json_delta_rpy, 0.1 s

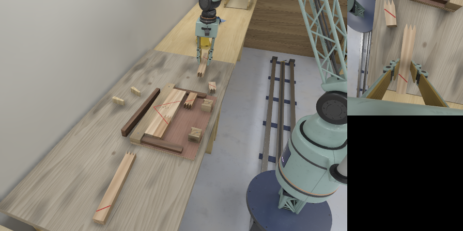R 679 -347 83, 0 0 -100, 100 9 0, 38. Base. Camera 412 946 786, 25 -71 -66, -94 -34 0

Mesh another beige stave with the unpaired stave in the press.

{"arm": {"position": {"x": -0.2, "y": 18.9, "z": 9.6}, "rotation": {"roll": -0.1, "pitch": -0.1, "yaw": -6.7}, "grip": 0.00}}
